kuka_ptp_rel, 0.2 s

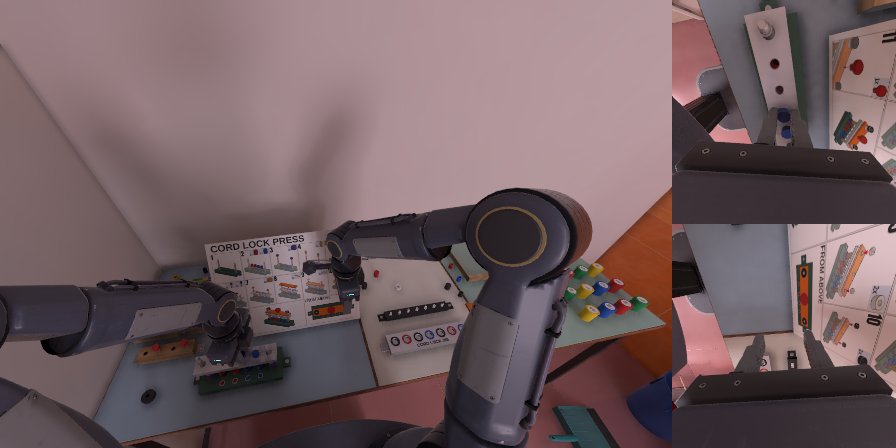R joints -20 28 0 107 -23 55 -55, 419 -105 156, 0 0 -100, 100 0 0, 52. L joints -12 22 -3 126 -30 40 110, 350 171 103, 0 0 -100, 97 -26 0, 16. Torso joints 493. Base. Camera 57 -15 735, 76 -14 -64, -18 -98 0

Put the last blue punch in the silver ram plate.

R: PTP_REL {A1 0.01, A2 0.01, A3 -0.01, A4 0.04, A5 -0.01, A6 -0.06, A7 0.01}
L: PTP_REL {A1 0.40, A2 0.52, A3 0.16, A4 0.23, A5 -0.61, A6 -0.70, A7 0.49}
L: GRIP(0.5)
